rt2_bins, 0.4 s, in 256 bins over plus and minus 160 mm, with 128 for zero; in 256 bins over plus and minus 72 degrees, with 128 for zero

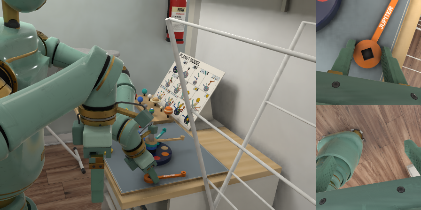R 338 -367 245, 0 0 -100, 0 -100 0, 110. L 496 -46 25, 45 19 -87, 40 -92 0, 42. Base. Camera 353 -890 601, 16 92 -36, 99 -15 7

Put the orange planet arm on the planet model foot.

0 128 128 128 128 128 128 0 129 131 157 128 128 127 181 128 128 128
